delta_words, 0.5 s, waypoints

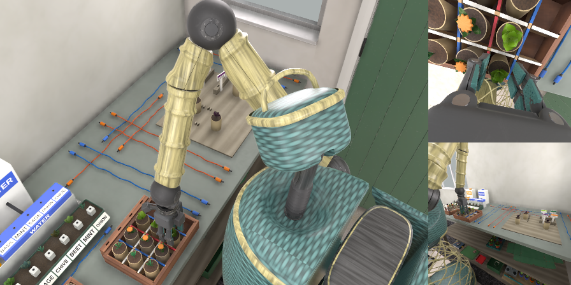R -132 1171 652, 0 100 0, 49 0 87, 50. Base. Camera 2060, 0 75 67, 100 -1 0

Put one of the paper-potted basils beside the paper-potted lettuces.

R right 14 up 55 away 50 cw 5 B500500500
